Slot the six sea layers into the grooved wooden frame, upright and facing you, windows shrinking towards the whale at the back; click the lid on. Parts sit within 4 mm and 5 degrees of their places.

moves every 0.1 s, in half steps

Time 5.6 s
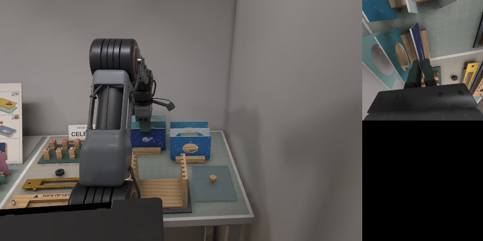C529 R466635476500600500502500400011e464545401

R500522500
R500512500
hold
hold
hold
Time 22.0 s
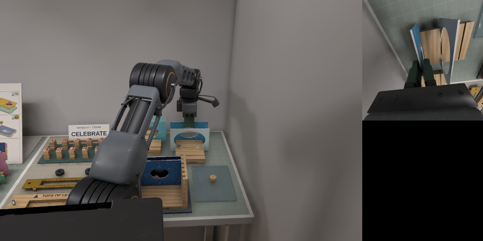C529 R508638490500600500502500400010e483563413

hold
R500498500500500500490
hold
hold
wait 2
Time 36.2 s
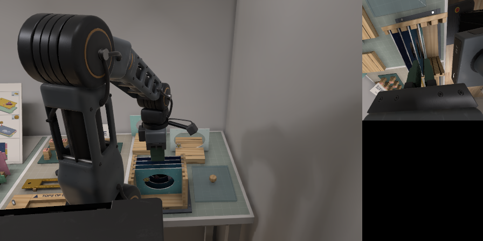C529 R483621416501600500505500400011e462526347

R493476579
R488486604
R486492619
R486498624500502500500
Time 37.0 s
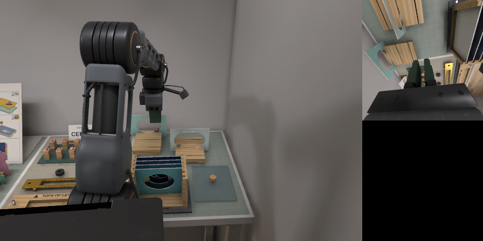C529 R477617464501600499504499400011e467535386

R487502626
R487502626502502501500
R488506616
R490512601
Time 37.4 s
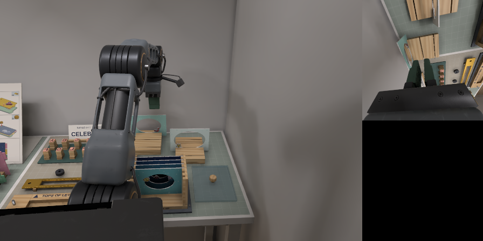C529 R474618491500600499503499400011e467553408

R492520577
R494528554
R497532533
R500538516
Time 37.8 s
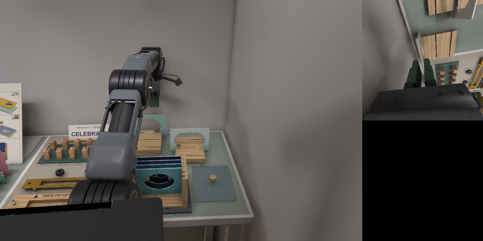C529 R473623504500600499503499400011e467570420

R500532504
R500516500
hold
hold
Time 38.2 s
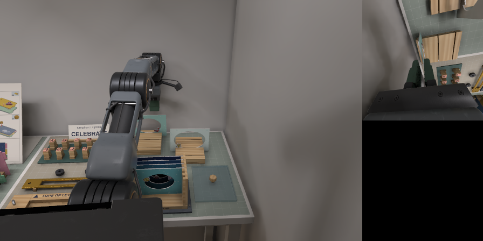C529 R473628505500600500503500400011e467571420

R502512501
R502526501
R500538500
R500540500
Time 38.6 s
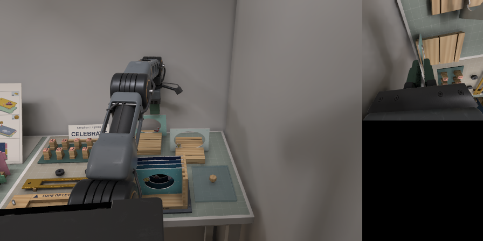C529 R473631505500600500503500400011e467572421

R500534500
R500524500
R500512500
hold
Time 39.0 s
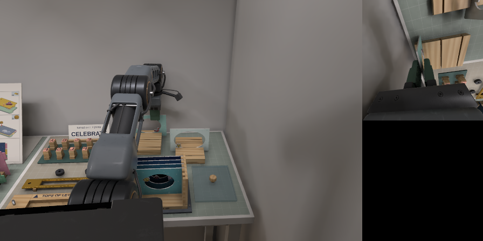C529 R473638505500600500503500400011e467573421

hold
hold
R500500500500500500489
hold
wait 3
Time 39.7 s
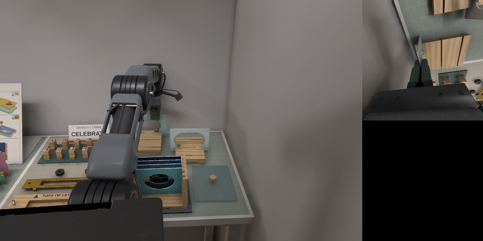C529 R473638505500600500503500400002e467573421

hold
R500488500
R500466500
R500446496
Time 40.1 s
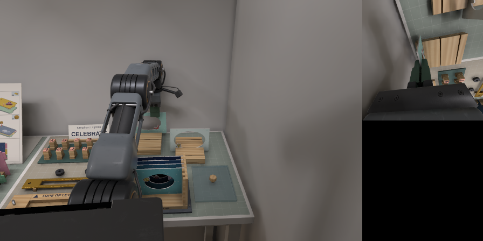C529 R473633505500600500503500400002e467572421

R502436492
R503434483
R504438473
R508442458
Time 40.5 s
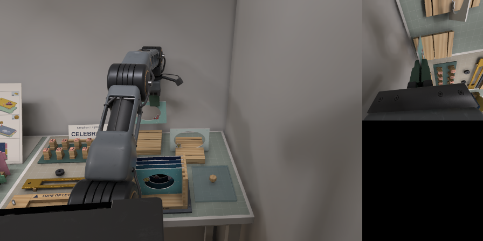C529 R474619500500600500503500400002e467564416

R510448448
R511456433
R514464420
R517470411
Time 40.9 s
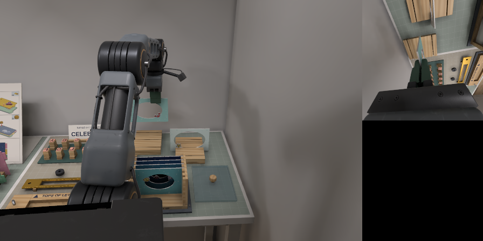C529 R476611487500600500503500400002e468547403

R520476403
R520484394498498499500
R522490383
R522494374
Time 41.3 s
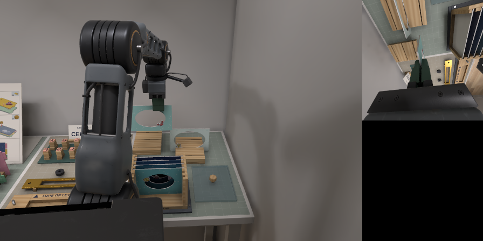C529 R481607463500600500504500400002e468533382

R524498371
R524500371498498499500
R524500371
R524500371
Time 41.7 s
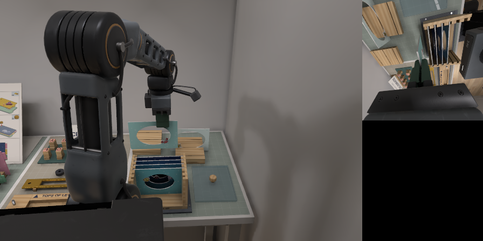C529 R486607431501600501505501400002e465526358

R524500371
R521500389497498501500
R515500419
R509500452
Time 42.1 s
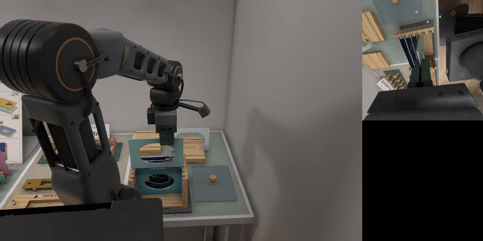C529 R490607410500600500506500400002e458527338

R505498480
hold
hold
hold
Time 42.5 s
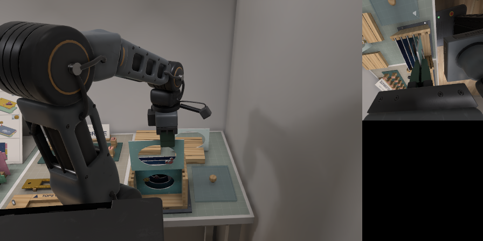C529 R491607408500600499506499400002e457527336

R501506503
R502514504
R502522504
R502530501
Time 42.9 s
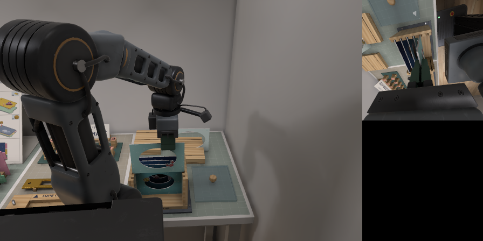C529 R491610409500600499506499400002e457527338

R500546500
R500562500
R500574500
R500580500
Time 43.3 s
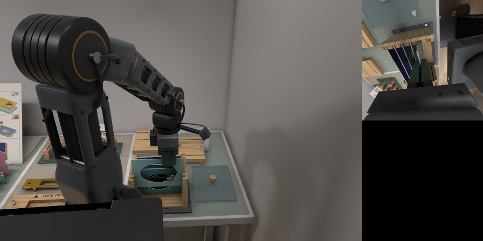C529 R491623409500600499506499400002e460526345

R500570500
R500552500
R500530500
R500514500
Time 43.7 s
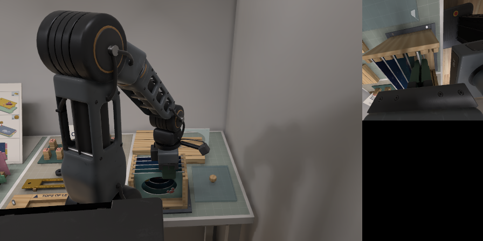C529 R491635409500600499505499400002e464526353

R500504500
hold
hold
R499502502500500500510
R500502500500500500509
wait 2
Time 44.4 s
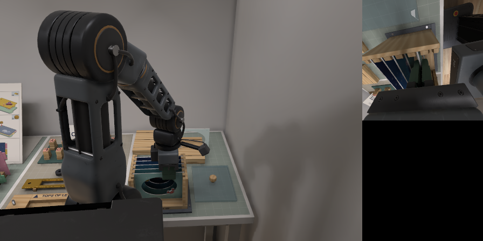C529 R491635409500600499505499400009e465526354

hold
hold
R500482500
R500454500
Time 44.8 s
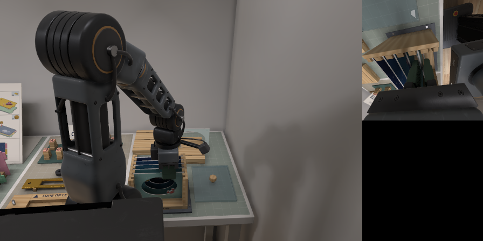C529 R491632409500600499506499400011e464526352

R501436503
R502434508
R506444525501500503500
R514460548500502504500
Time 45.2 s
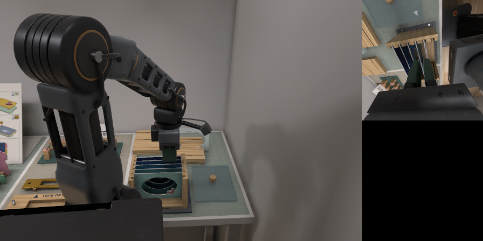C529 R492619413499600500505500400011e461526345

R524476574498502508500
R530488599498502511500
R535494615501502514500
R537498623501502514500
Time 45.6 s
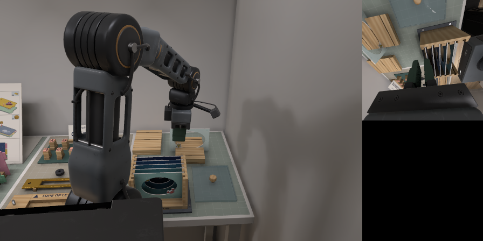C529 R499616435490599499504499400011e469528364

R538500626501502514500
R538500626501502514500
R537502623501502514500
R535506618501502514500
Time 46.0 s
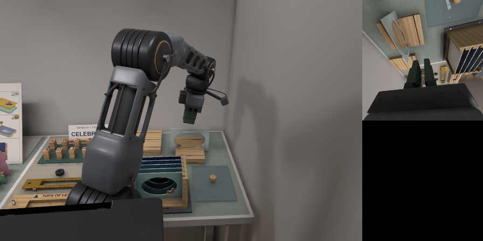C529 R507617462479598499503499400011e481538388

R530516599501502510500
R522528573501502505500
R513538545502500504500
R507544520
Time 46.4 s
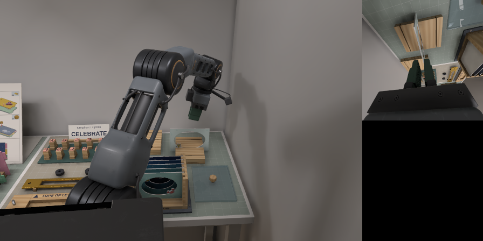C529 R511624476474597499502500400011e488552402

R502536504
R500518500
hold
hold
hold
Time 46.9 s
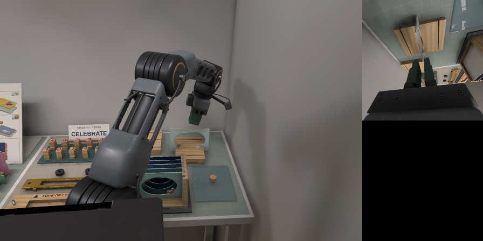C529 R511627477474597500502500400011e489554403

R501508498500502500500
R501520498
R500536500
R500546500
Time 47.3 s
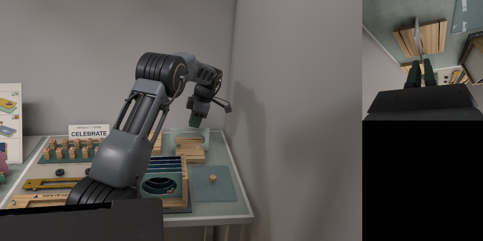C529 R511631476474597500501500400011e489555404

R500542500
R500526500
hold
R500502500
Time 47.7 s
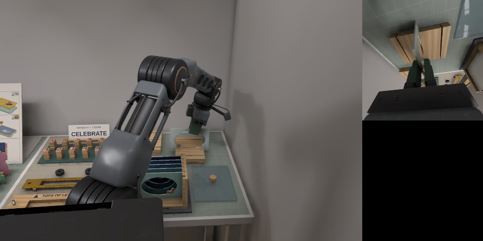C529 R511638476474597500501500400011e490557406

hold
hold
R500500500500500500489
hold
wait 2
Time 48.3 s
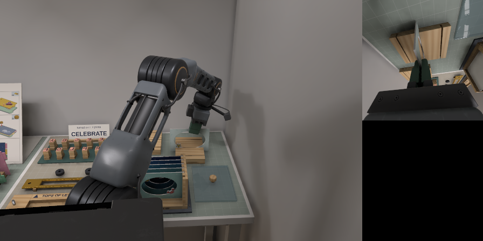C529 R511638476474597500501500400002e490557406

hold
hold
R500488500
R500466500
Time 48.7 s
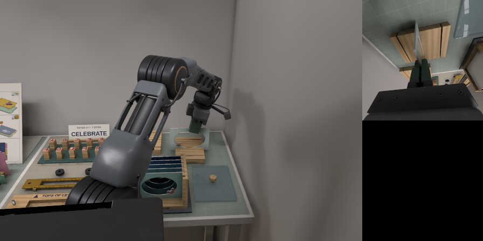C529 R511637476474597500501500400002e490557405

R500434500
R498404499
R498394496
R496400491500498500500
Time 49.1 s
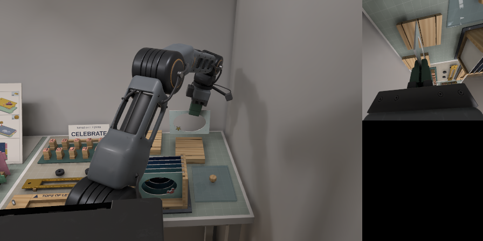C529 R511615476475597500501500400002e488551401

R491424472
R482454443
R470478416499498502500
R462492390
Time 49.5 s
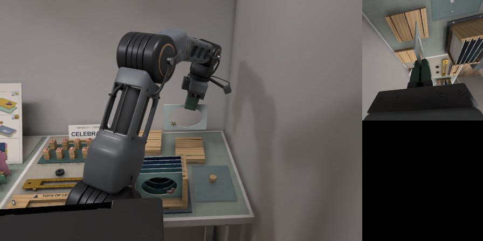C529 R506606461474597500503501400002e483540390

R459500376498498499500
R457502371
R457502371
R457500371499496502500
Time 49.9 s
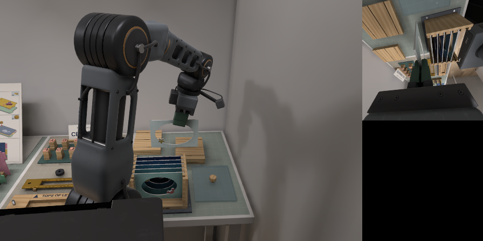C529 R497606433475597500504501400002e472528367

R459500372
R458502374
R462502390
R472500417
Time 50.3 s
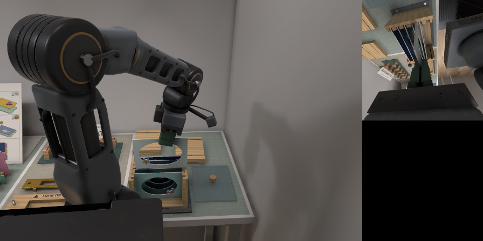C529 R488606408474597500505501400002e459526344

R484500449
R493500480498498499500
hold
hold
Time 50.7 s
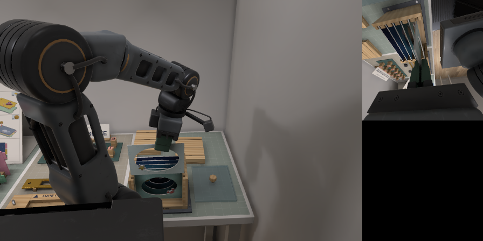C529 R487606403475597499506500400002e455527338

hold
R501506498
R503512499498502499500
R502520501
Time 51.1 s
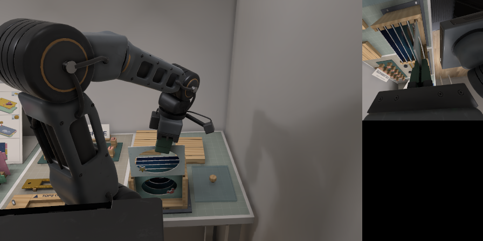C529 R487608403475597498505499400002e456527339

R502530501
R500546500
R500562500
R500574500
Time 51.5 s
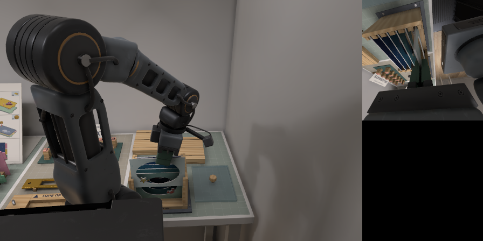C529 R487620403475597498505499400002e459526344

R502578501
R502568501
R500552500
R500530500
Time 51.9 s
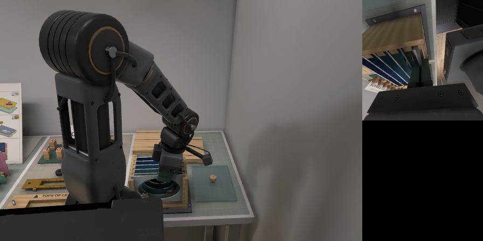C529 R487634403475597498505499400002e465526353

R500516500
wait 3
R500500500500500500510
R500500500500500500509
hold
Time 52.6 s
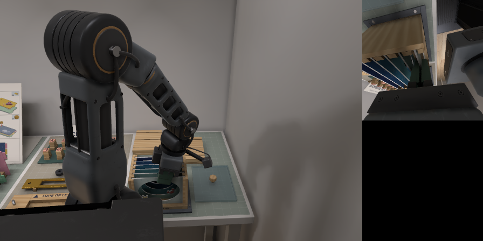C529 R487635403475597498505499400002e466526354

hold
hold
hold
R500484500
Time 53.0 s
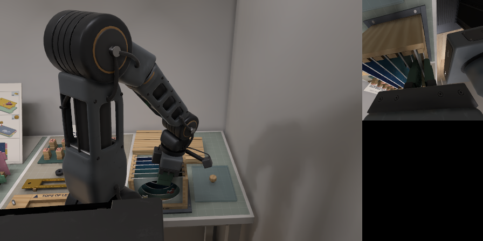C529 R487635403475597498505499400011e466526354

R500458500
R502446501
R503448502
R523462516
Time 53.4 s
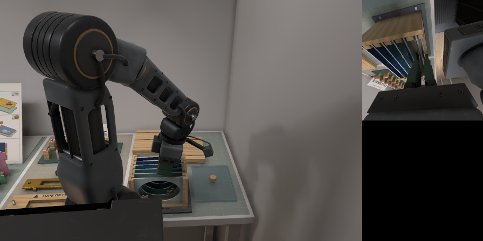C529 R487626404475597498505499400011e461526348

R551480536
R576494556
R593500566
R593500566500510496500
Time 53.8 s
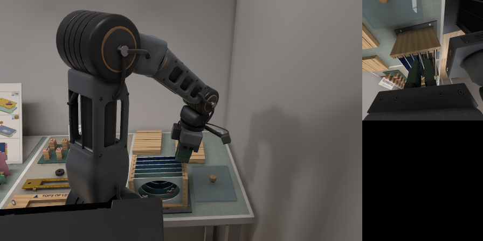C529 R503622415475597498505499400011e471527360

R585500561502530489500
R574500552500546484500
R566502545498554483500
R557510540497554482500
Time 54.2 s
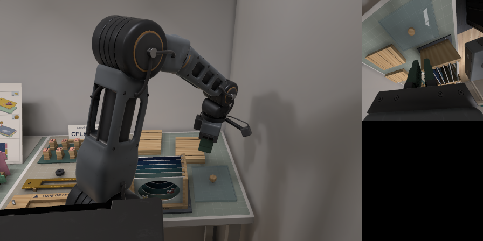C529 R518622425483598503480499402011e479530369

R545524531496552484500
R528544519495550485500
R515564506492552486500
R504570500493542489500
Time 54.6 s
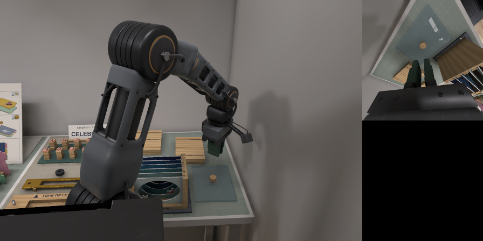C529 R527631431497600501439499421011e484533375

R500562500497524494500
R500544500
R500520500
hold
